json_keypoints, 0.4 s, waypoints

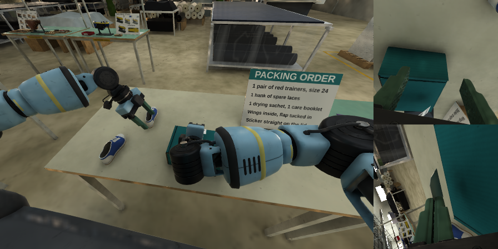R 511 36 173, 87 -2 -50, -50 1 -87, 0. L 561 249 160, 12 -47 -88, 99 -1 13, 69. Base. Camera 180 15 544, 70 13 -71, 18 -98 0
{"right": {"points": [407.0, 39.0, 232.5, 516.0, 36.1, 181.4, 506.0, 36.3, 164.0]}, "left": {"points": [547.3, 305.4, 264.9, 605.4, 248.8, 165.9, 517.0, 249.3, 153.8]}, "base": [0.0, 0.0, 0.000]}

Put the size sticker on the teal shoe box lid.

{"right": {"points": [404.6, 38.6, 217.5, 513.7, 36.0, 166.5, 503.7, 36.2, 149.1]}, "left": {"points": [547.0, 305.4, 264.7, 605.4, 248.6, 166.0, 517.0, 249.0, 153.8]}, "base": [-0.2, 0.2, 0.000]}
